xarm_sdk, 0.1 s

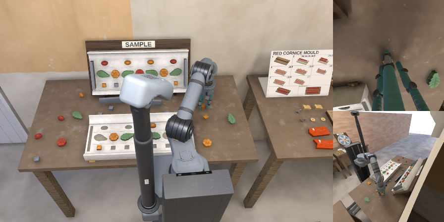R 623 -202 24, 0 0 -100, 57 -82 0, 42. Base. Camera -488 156 1314, 64 -7 -76, -9 -100 2
arm.set_servo_cartesian([623.2, -201.7, 24.0, 179.8, 0.1, 34.6])
arm.set_gripper_position(278)
base.move(0.0, 0.0, 0.0)

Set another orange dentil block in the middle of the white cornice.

arm.set_servo_cartesian([623.2, -201.7, 24.4, 179.8, 0.0, 34.6])
arm.set_gripper_position(132)
